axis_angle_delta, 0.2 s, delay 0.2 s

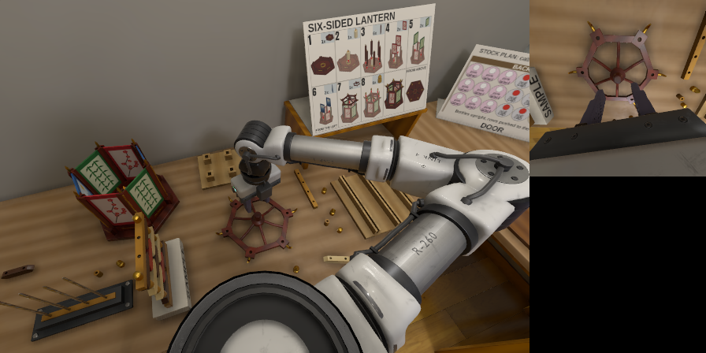R 595 20 119, 0 0 -100, 55 -83 0, 46. Base. Head 0 52. Camera 245 0 680, 62 0 -79, 0 -100 0

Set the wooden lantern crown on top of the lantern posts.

position: 0.0 0.0 -2.7; rotation: -0.65 -0.73 -0.19 0.2
base: 0.0 0.0 0.0
head: -0.1 -0.1
